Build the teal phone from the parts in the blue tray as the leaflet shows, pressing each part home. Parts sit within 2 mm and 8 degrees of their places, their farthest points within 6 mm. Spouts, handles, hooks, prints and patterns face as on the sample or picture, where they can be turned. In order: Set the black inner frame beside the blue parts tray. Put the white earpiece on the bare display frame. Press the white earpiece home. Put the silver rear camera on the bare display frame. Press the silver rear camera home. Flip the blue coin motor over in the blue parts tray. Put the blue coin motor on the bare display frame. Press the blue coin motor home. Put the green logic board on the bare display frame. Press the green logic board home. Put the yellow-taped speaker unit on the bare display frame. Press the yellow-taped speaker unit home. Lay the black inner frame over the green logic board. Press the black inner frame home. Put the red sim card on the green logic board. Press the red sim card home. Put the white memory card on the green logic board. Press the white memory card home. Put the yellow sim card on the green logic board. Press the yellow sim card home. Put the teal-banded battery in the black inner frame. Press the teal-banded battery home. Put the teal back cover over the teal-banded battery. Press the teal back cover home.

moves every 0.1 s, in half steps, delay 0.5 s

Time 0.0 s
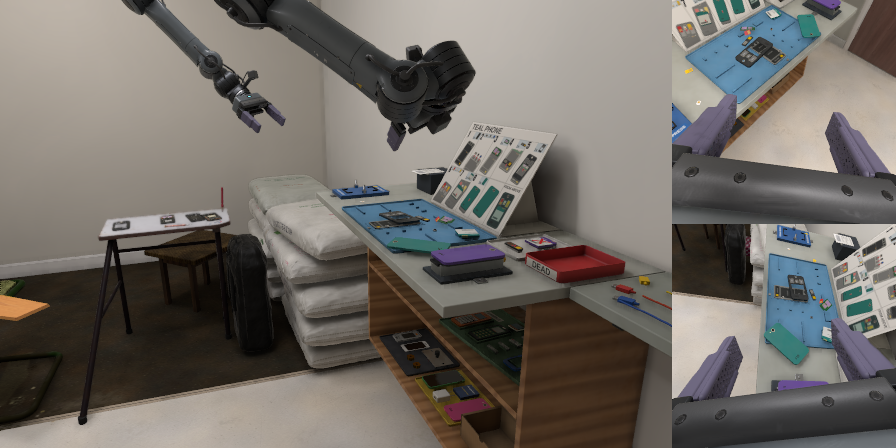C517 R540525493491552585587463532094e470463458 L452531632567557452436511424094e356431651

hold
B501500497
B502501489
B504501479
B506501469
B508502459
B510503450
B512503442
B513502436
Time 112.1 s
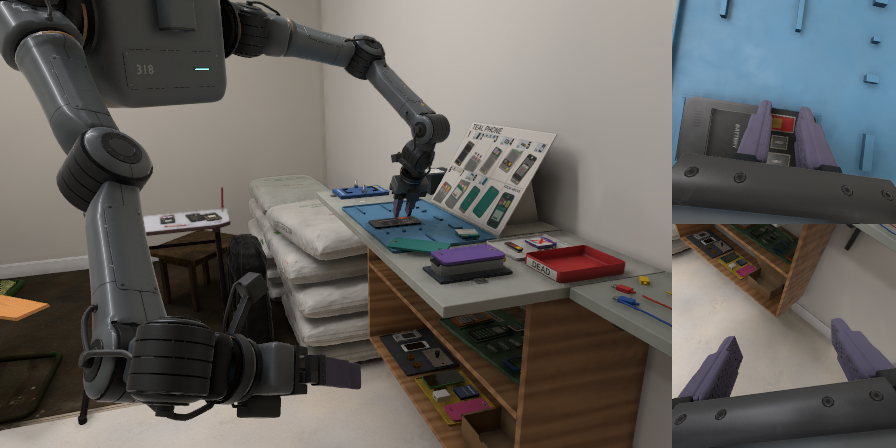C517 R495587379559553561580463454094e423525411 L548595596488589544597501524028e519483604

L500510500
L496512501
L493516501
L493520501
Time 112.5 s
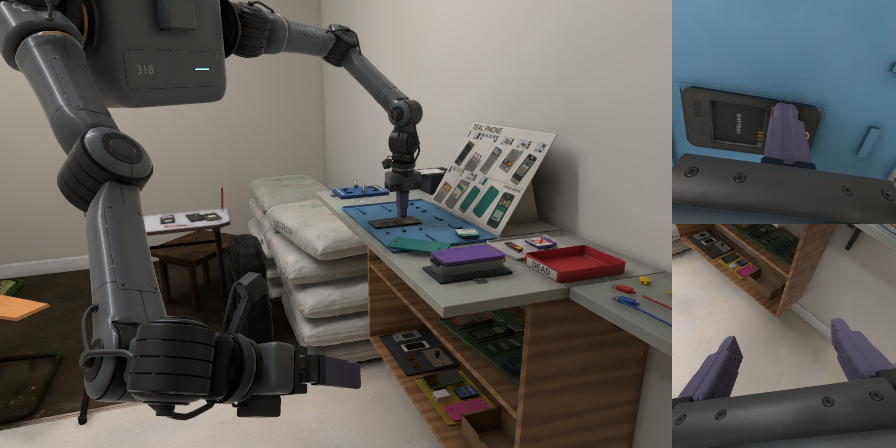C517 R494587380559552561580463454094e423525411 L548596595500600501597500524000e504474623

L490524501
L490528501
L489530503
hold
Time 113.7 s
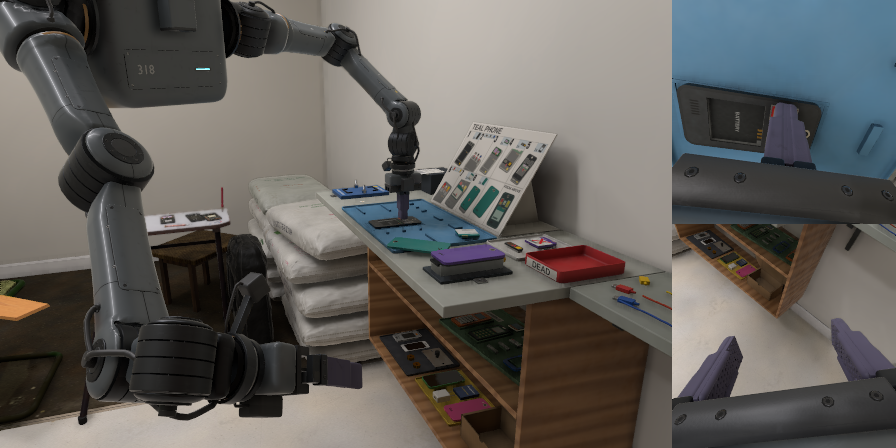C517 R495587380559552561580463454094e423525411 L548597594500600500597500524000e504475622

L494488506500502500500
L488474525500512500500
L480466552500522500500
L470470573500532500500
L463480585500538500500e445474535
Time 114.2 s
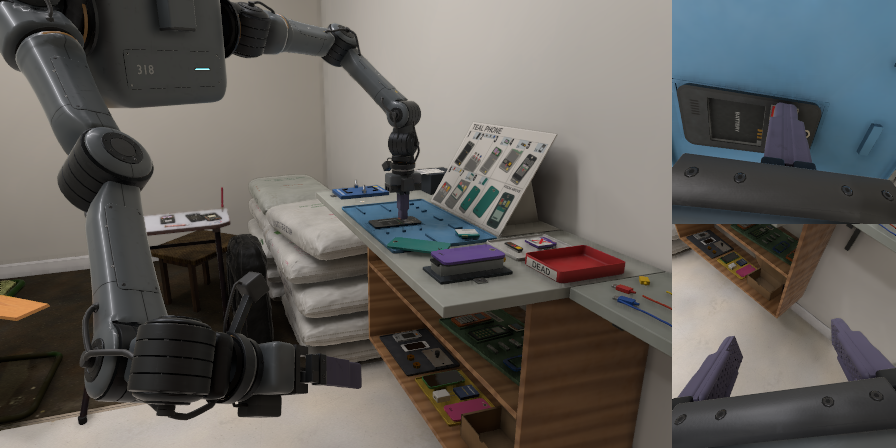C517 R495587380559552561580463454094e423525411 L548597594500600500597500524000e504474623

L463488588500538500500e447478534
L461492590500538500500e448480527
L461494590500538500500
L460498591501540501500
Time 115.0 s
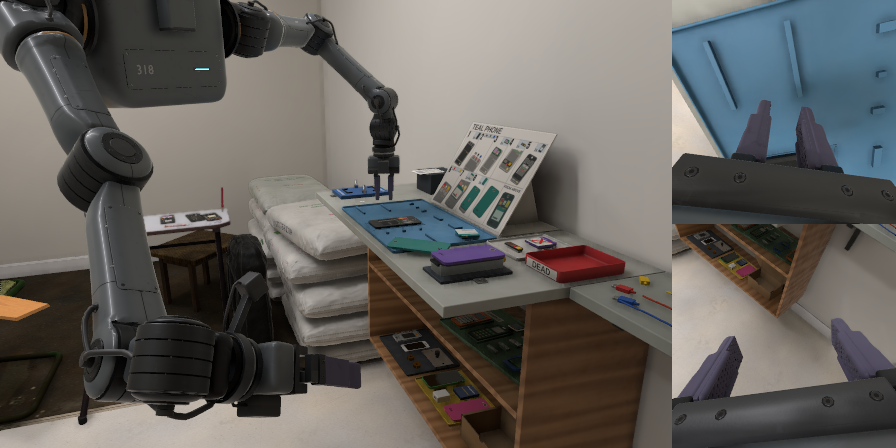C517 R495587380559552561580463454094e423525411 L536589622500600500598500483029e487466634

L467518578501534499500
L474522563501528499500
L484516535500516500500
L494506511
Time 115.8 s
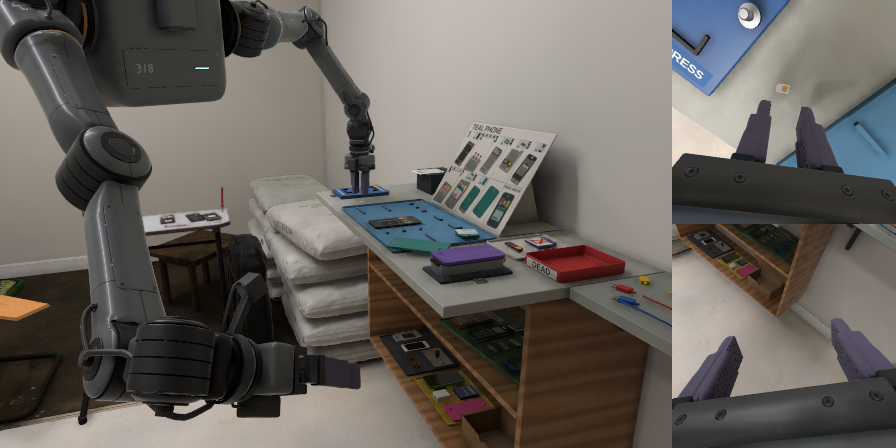C517 R494587380559552561580463454094e423525411 L520593658500600500576500434029e481461636

L501530499
L503528497
L501518499
L499512501
L499508501
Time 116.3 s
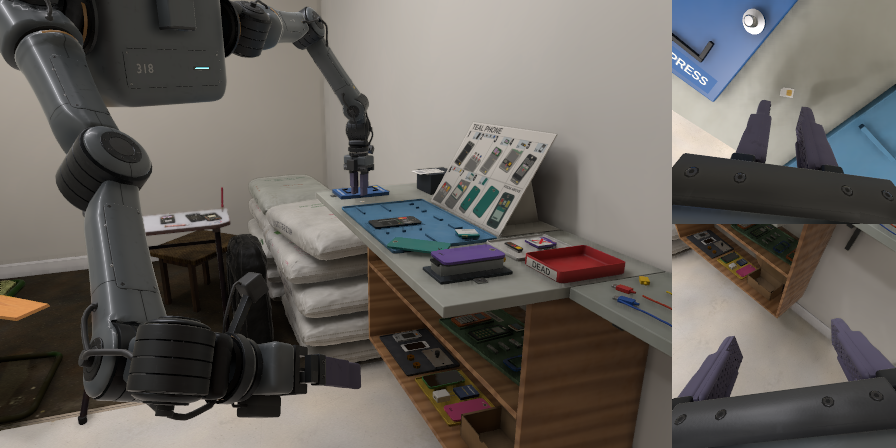C517 R495587380559552561580463454094e423525411 L520594659500600500575500434029e482462636

L500506500
L500506500499500501500
hold
L500504500
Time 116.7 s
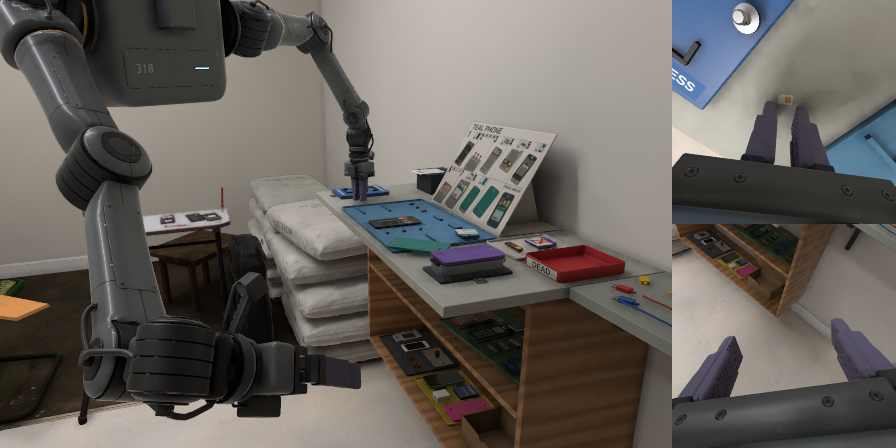C517 R495587380559552561580463454094e423525411 L520599658500600500576500435019e485465635

hold
hold
L500504500500500500497
hold
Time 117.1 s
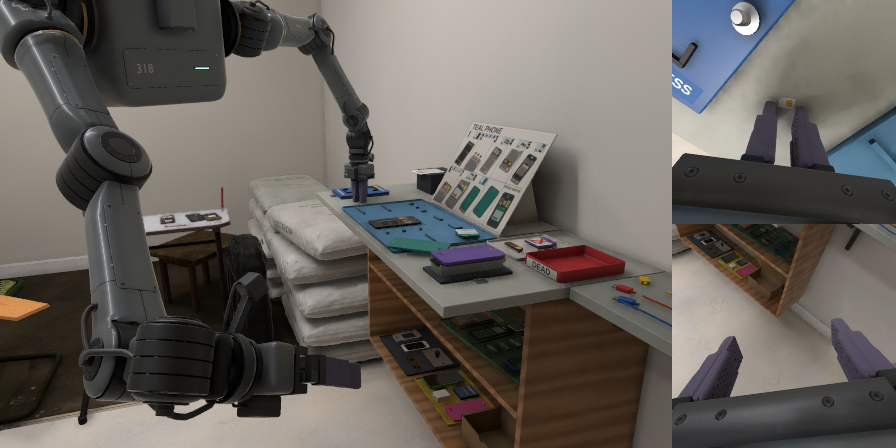C517 R495587380559552561580463454094e423525411 L520600658500600499576500435019e486466634

hold
L500504500500500500496
hold
L500504497500500500497
hold
L500504497
L500504497500500500496
L500504497500500500509
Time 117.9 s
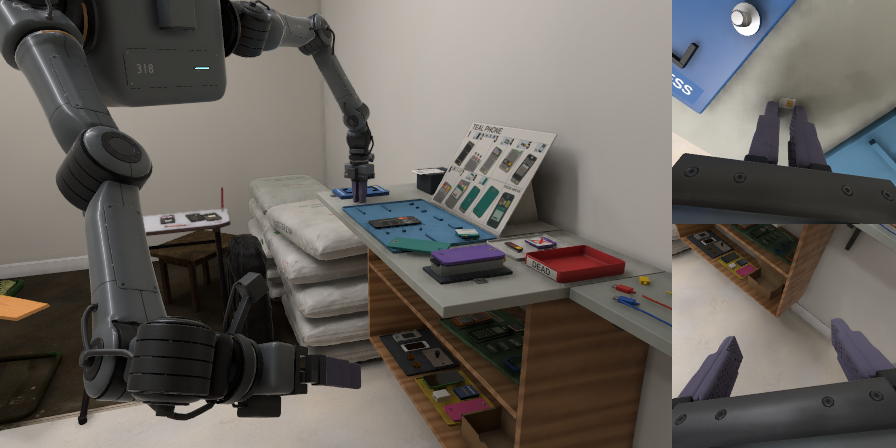C517 R495587380559552561580463454094e423525411 L520600659499600499576500435015e486466634

hold
hold
hold
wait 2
L499506499
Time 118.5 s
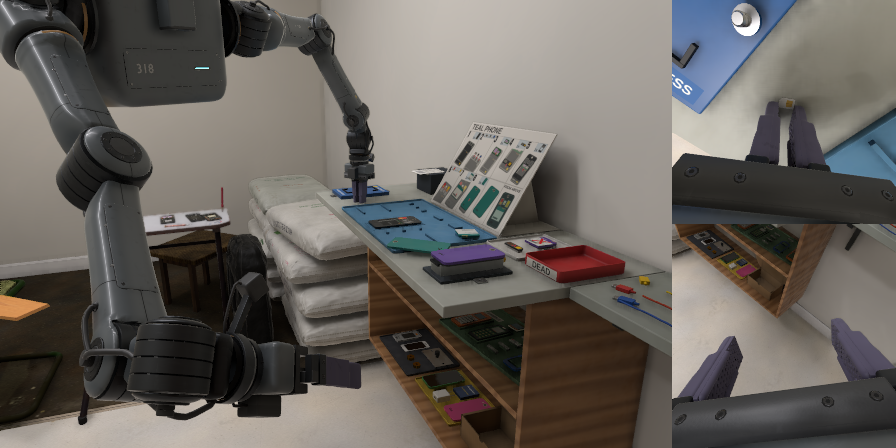C517 R495587380559552561580463454094e423525411 L520600659500600500576500435014e486466634

L499508499497500503500
L499508496494500506500e519506488
L499508496493502507500e524508488
L497506494488500508500e524510488
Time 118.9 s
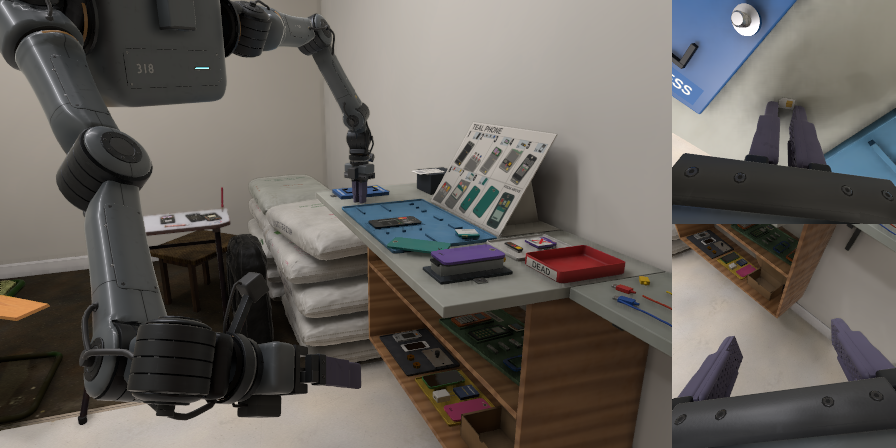C517 R495587380559552561580463454094e423525411 L520600659500600500576500435015e486466634

L497504494486500511500
L499502496484500515500
L499502496484500515500
hold
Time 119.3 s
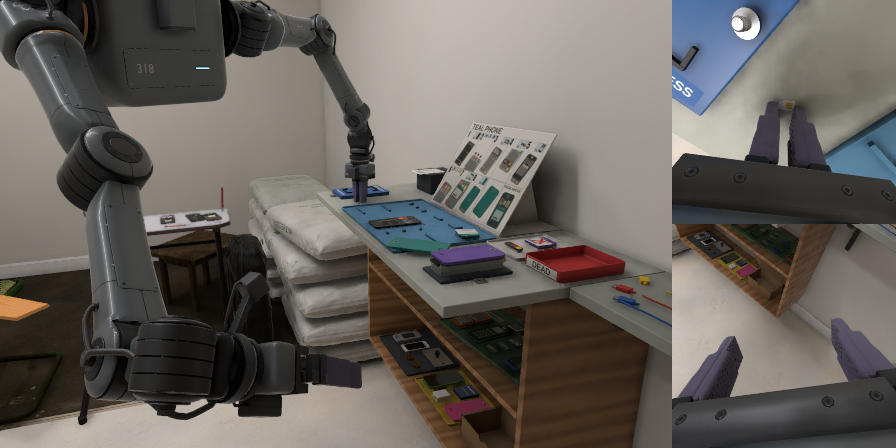C517 R495587380559552561580463454094e423525411 L520600659498600498576500435015e489467633

hold
L497504497499500501500
hold
L500504497
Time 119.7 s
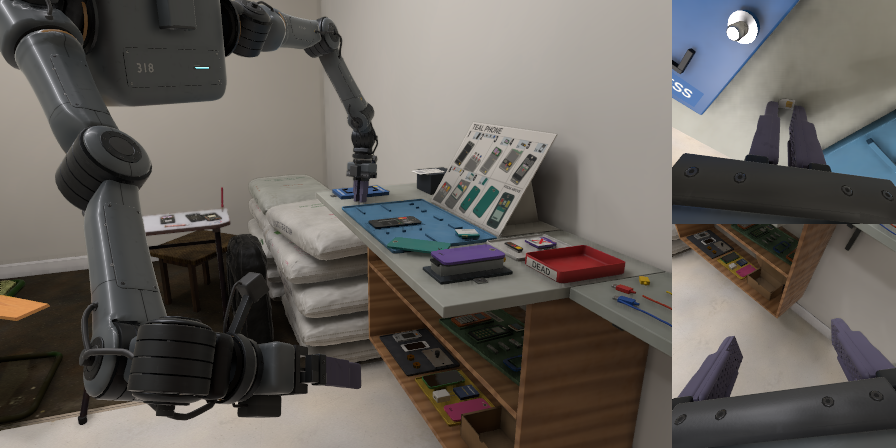C517 R495587380559552561580463454094e423525411 L520600659489599487576500435015e494470630

hold
hold
hold
hold
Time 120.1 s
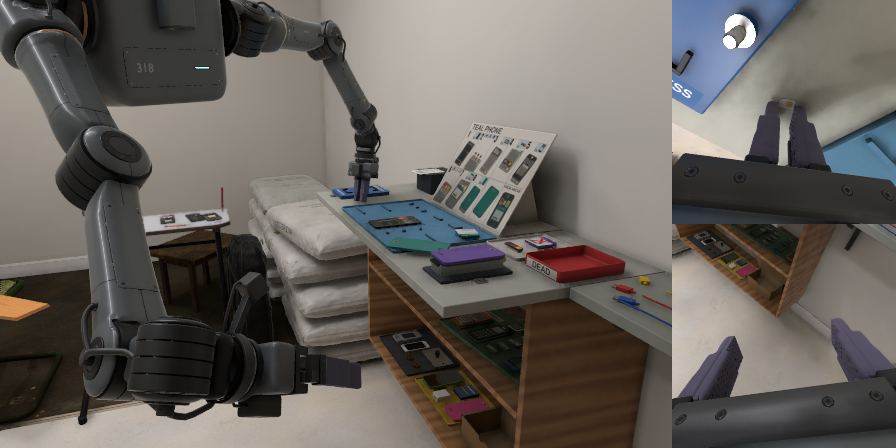C517 R495587380559552561580463454094e423525411 L520600659487598484576500435015e494471630

hold
L499502496
L499500496
L499490499500500500509
L500482500
L500488500
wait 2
L500500500
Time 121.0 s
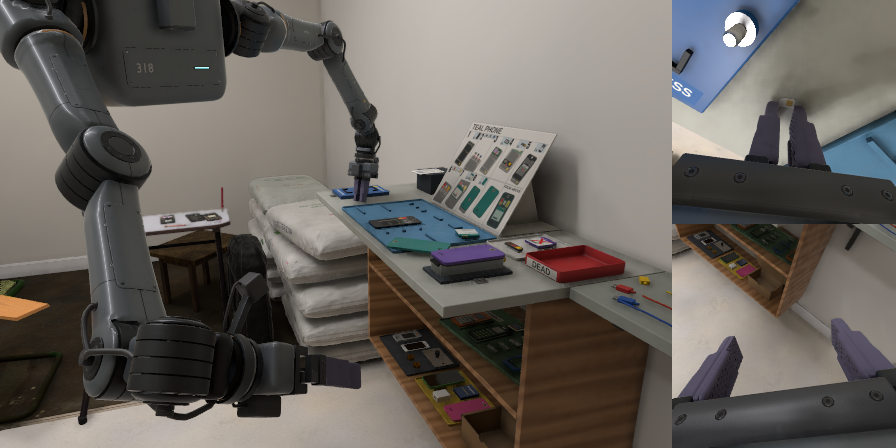C517 R495587380559552561580463454094e423525411 L520599658486598484576500435014e494470630

L500498500
L500494500
L500490500
L500486500
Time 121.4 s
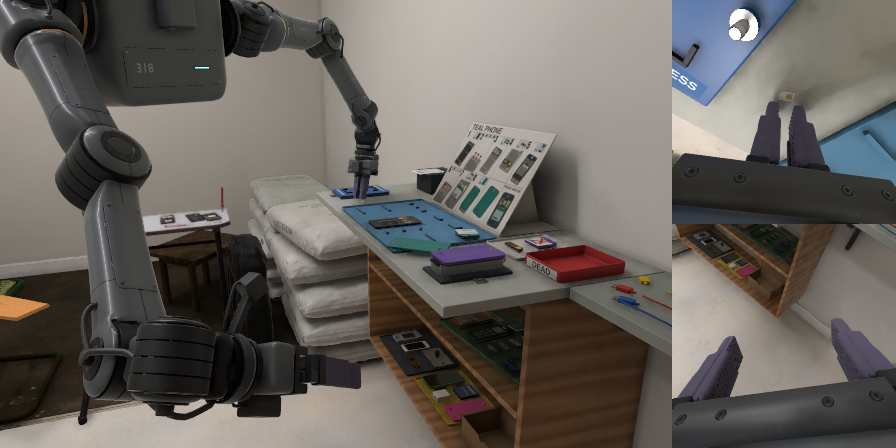C517 R495587380559552561580463454094e423525411 L520597658487598484576500435014e493469631

L500486500
hold
hold
hold
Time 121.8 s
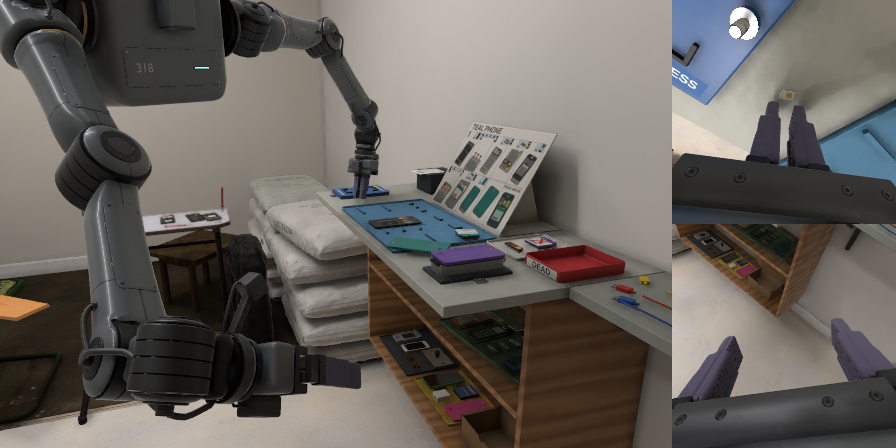C517 R495587380559552561580463454094e423525411 L520596658487598484576500435014e492468631

L500500500
L500500500501500499516
L499498501513500488500
L499494501529500475500
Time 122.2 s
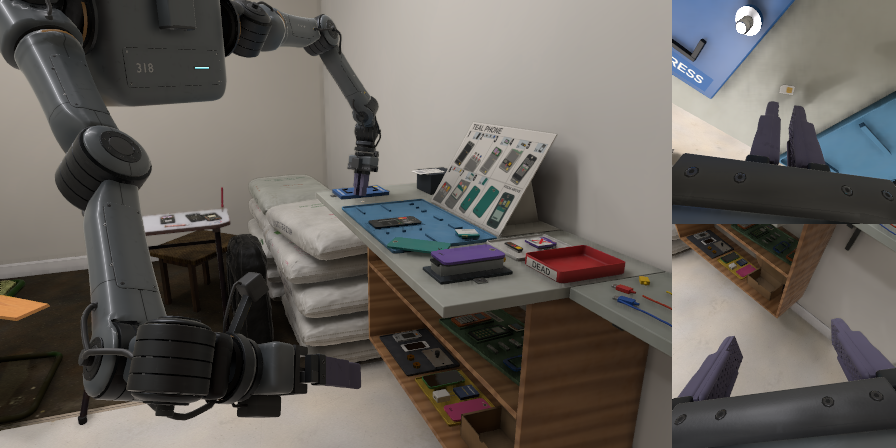C517 R495587380559552561580463454094e423525411 L520594658486598484576500435014e491467632

L499494501525500479500
L500498500510500490500
hold
hold
hold
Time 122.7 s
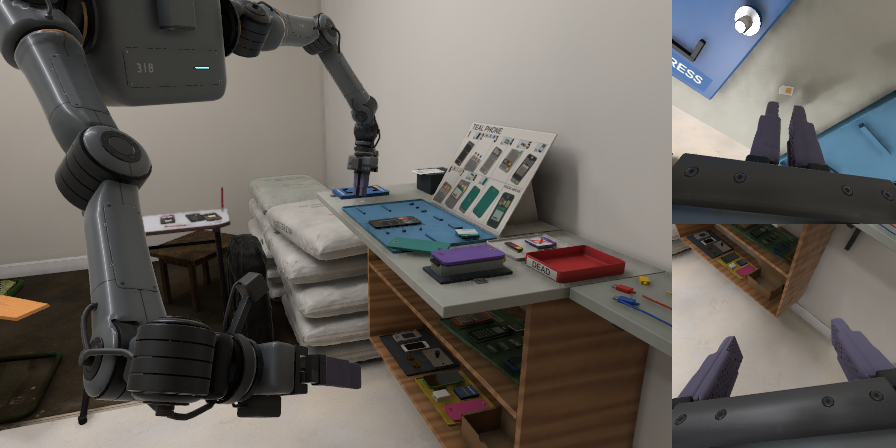C517 R495587380559552561580463454094e423525411 L520594658493599492576500435014e485462634

hold
hold
hold
L500516500499500501489
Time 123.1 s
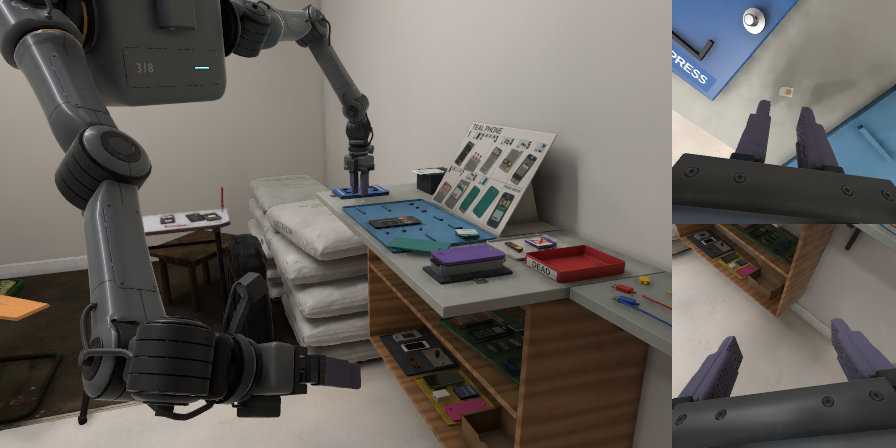C517 R495587380559552561580463454094e423525411 L520593658500600500576500435030e483460635

L500530500499498501500
L501528499
L500518500
L501512501
L500508500
L500508500
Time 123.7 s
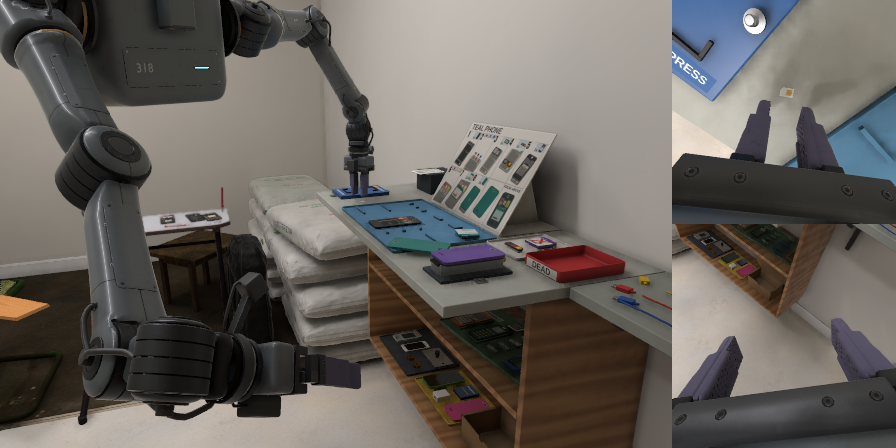C517 R495587380559552561580463454094e423525411 L520595659500600500576500435030e484461635

L499508501
L500504500
hold
hold
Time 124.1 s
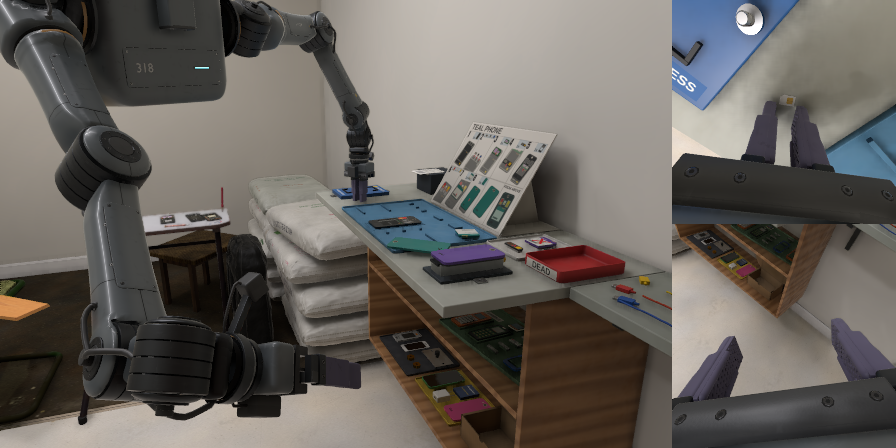C517 R495587380559552561580463454094e423525411 L520599659499600499577500436019e488465633

L500504500500500500497
hold
hold
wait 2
L500504500500500500497
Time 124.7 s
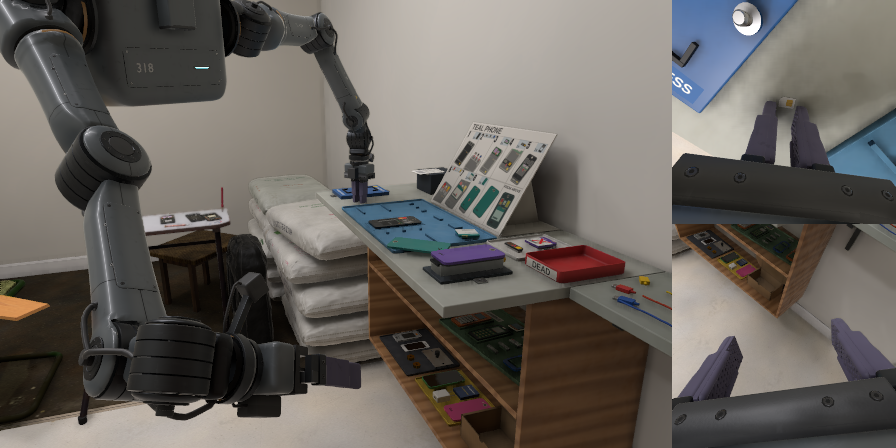C517 R495587380559552561580463454094e423525411 L520600658499600499577500436019e488465633

hold
hold
hold
L500506497499500501500
L500510497497500503500
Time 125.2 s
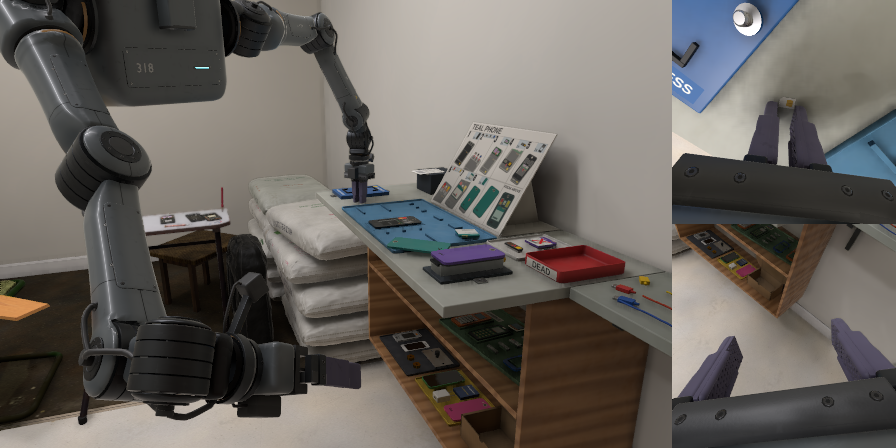C517 R495587380559552561580463454094e423525411 L520600659500600500577500436015e488465633

L499510496496500504500
L496508493493500507500e517510489
L496506493488502508500e522512488
L497504494486502511500
L497502494484500515500
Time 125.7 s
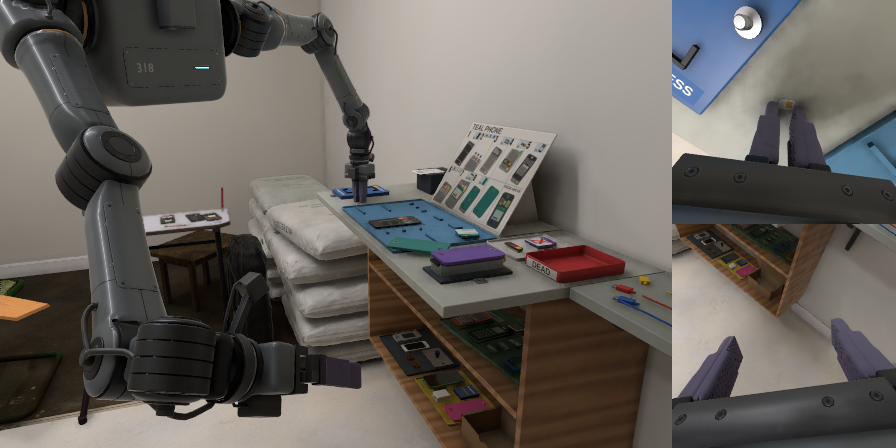C517 R495587380560552561580463454094e423525411 L520600659499600499577500436015e489466633

L499502496484500515500
L497502497488500508500
hold
L497504497
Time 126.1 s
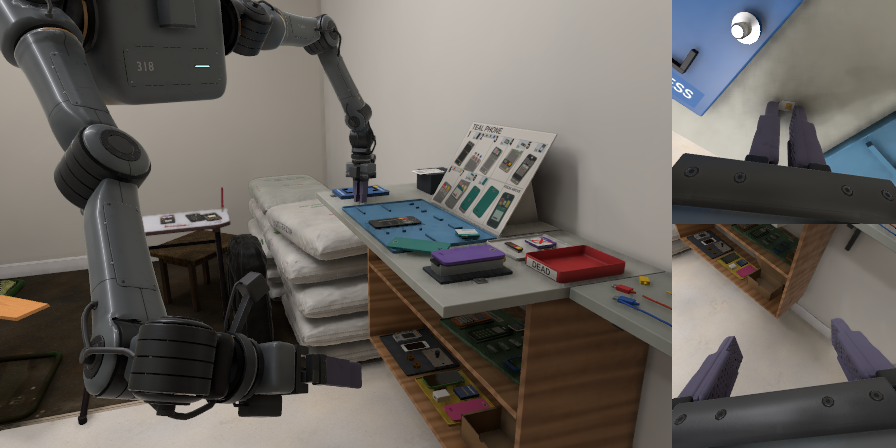C517 R495587380559552561580463454094e423524411 L520600659494599492577500436015e492467631

hold
L497504497499500501496
L497504497499500501509
hold
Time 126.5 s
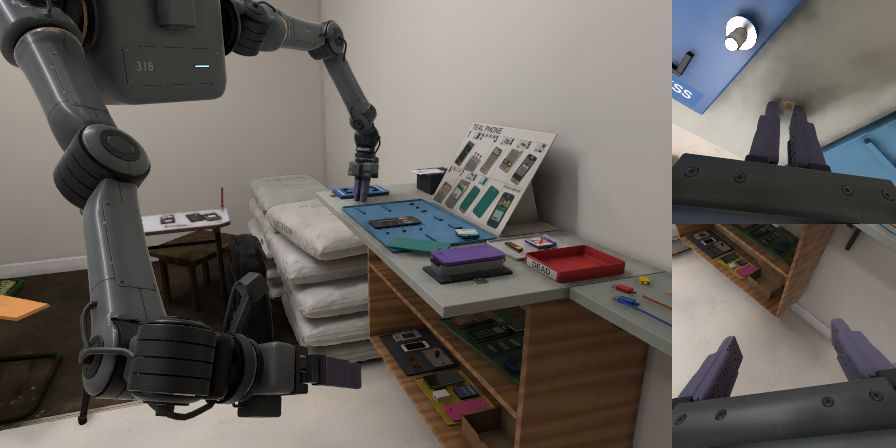C517 R495587380559552561580463454094e423524411 L520600659487598484577500436015e495471629

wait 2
L497502497
L497500497
L497490497
L500482500
L501486501
hold
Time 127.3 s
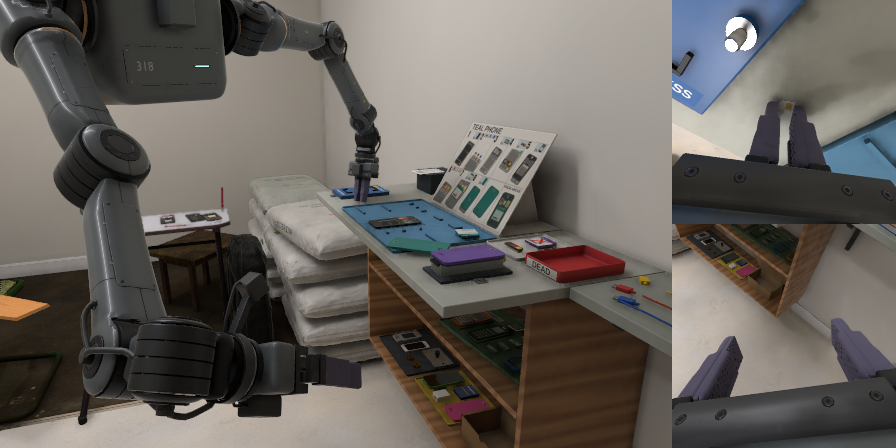C517 R495587380559552561580463454094e423524411 L520600659487598484577500436015e495471629

hold
hold
L500490500
L502480496501504499500
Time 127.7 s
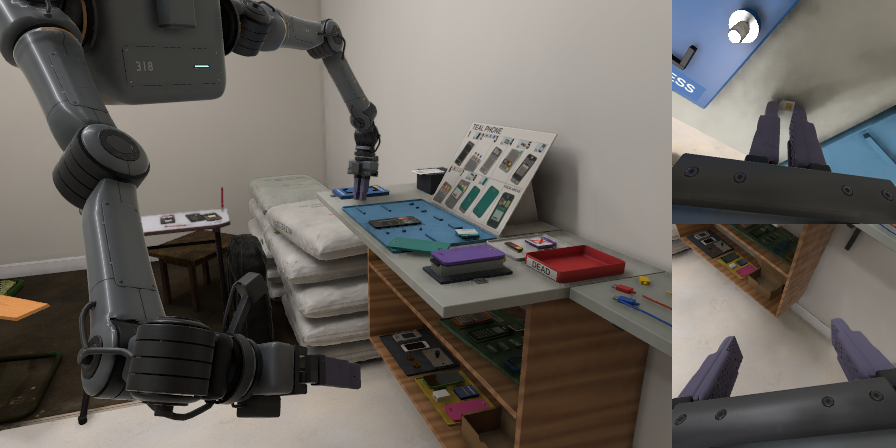C517 R495587380559552561580463454094e423524411 L520597659487598484577500436015e494469630

L510474479500522494500
L519472457499544490500
L527476436502562487500
L532484423503572486500
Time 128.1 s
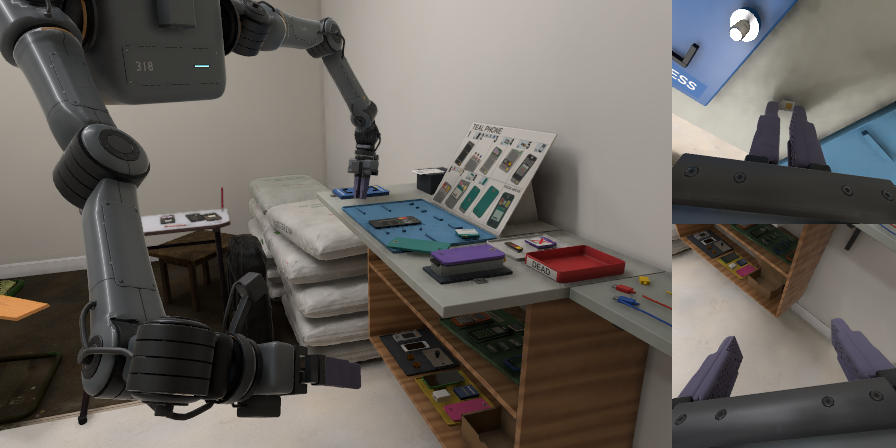C517 R495587380559552561580463454094e423524411 L520597658487598483577500436015e494469630

L535490417502574487500
L536492419503574489500
L534494420504576490500
L533498419504576493500
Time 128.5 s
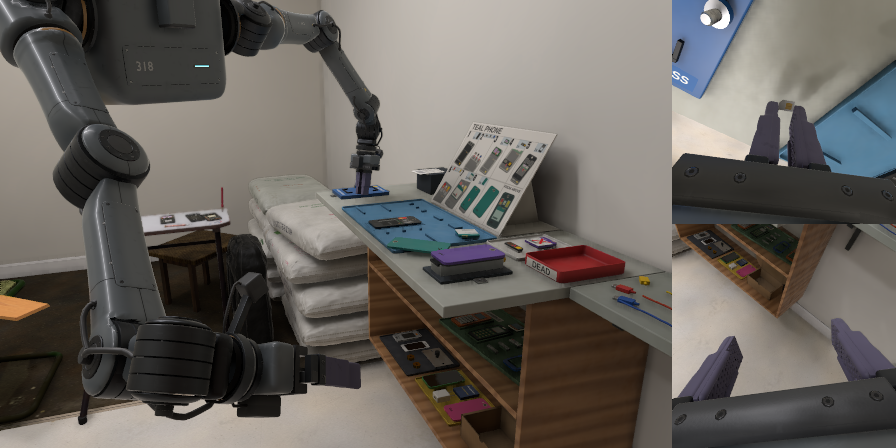C517 R495587380559552561580463454094e423524411 L522592654488598486564497424015e490463632

L535500417504576496500
L535502417506576497500
L534504420507576499500
L533506419506576500500
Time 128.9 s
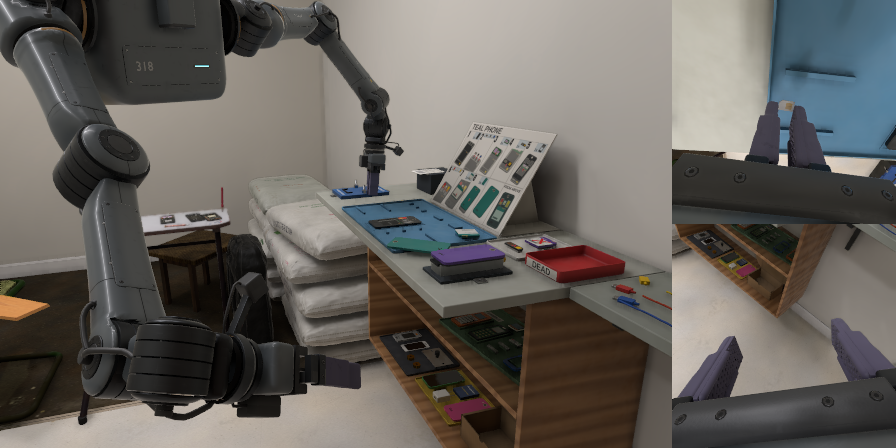C517 R495587380559552561580463454094e423524411 L530589636493600494513495401015e490458632

L533510419506574503500
L532514420506574503500
L530520430504566504500
L523524445504554504500
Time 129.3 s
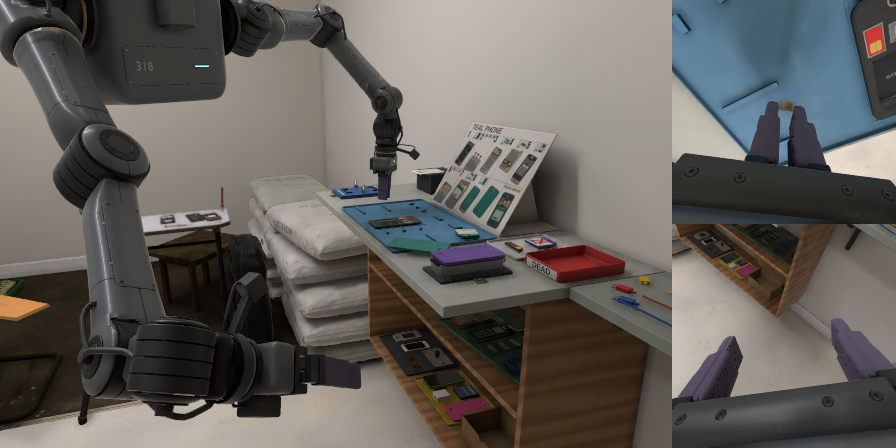C517 R495587380559552561580463454094e423524411 L538588618496600502455500411015e495461629

L512516469503532503500
L503508492
hold
hold
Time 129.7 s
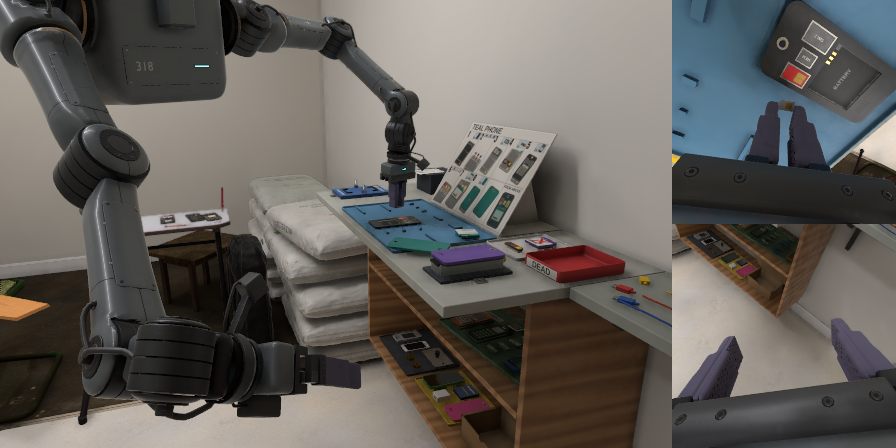C517 R495587380559552561580463454094e423524411 L545591600497600508413502450015e502471624

hold
L501500499513498505500
L501502499521496508500
L502504496515498505500
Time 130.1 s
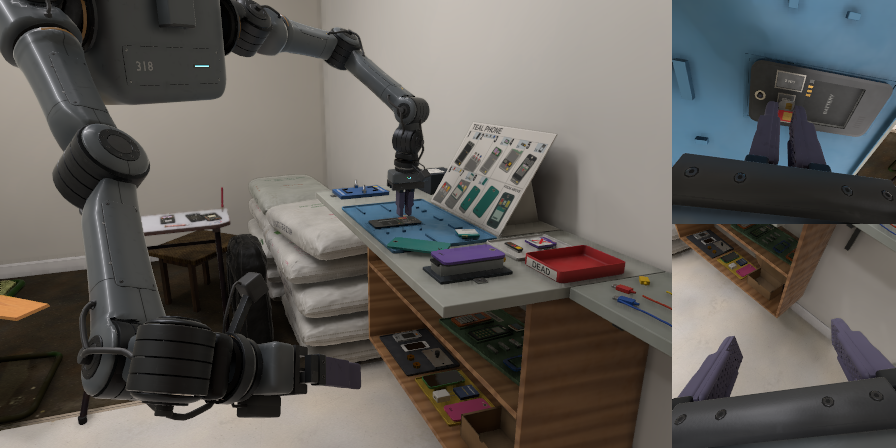C517 R495587380559552561580463454094e423524411 L549594592497599511403500475015e506477620

L500508500
L498510504
L500508503
L500504500
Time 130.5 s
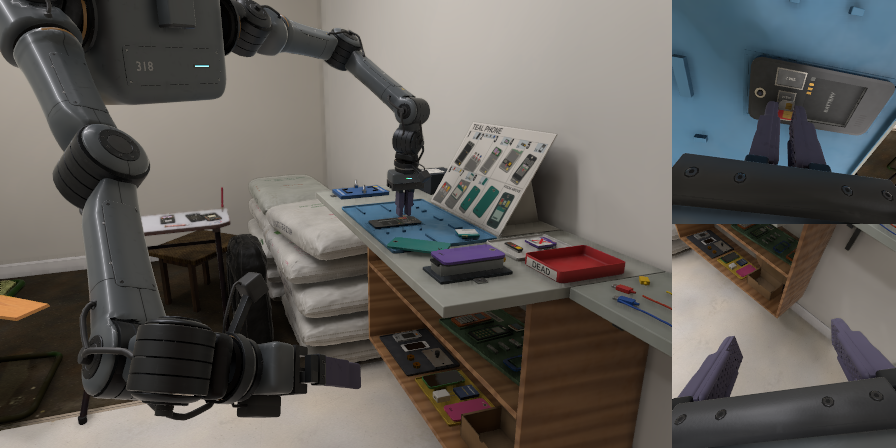C517 R494587380559552561580463454094e423524411 L549594592495598517404500474015e509481617

L500504500
hold
L500504500
hold
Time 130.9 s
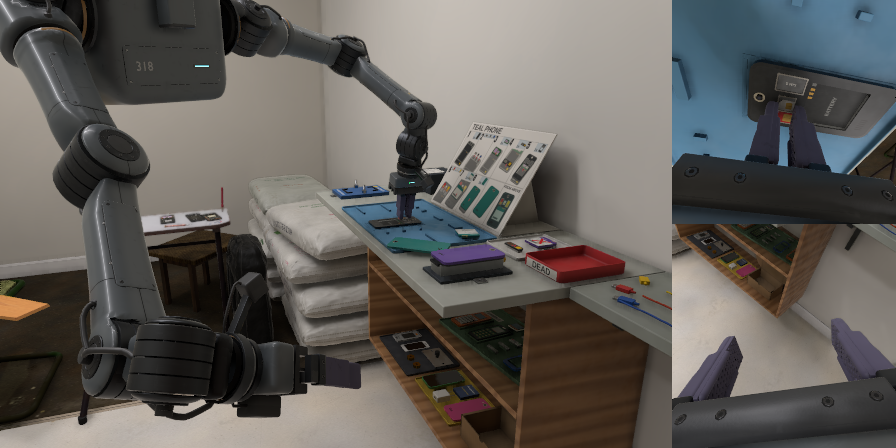C517 R495587380559552561580463454094e423524411 L549596593493598521404499473015e510483615

hold
L500502500500500500510
L500500500500500500503
hold
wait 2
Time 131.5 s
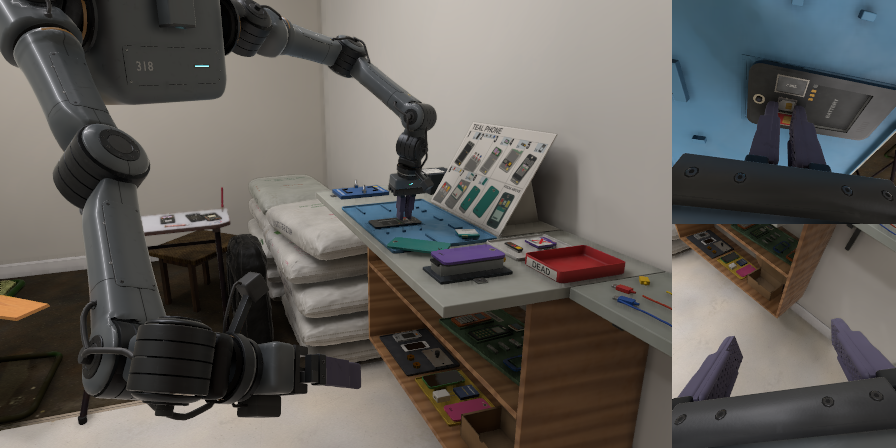C517 R495587380559552561580463454094e423524411 L549596593493598521404499473015e510483615

hold
hold
hold
L499494501
L499488501
L501490501
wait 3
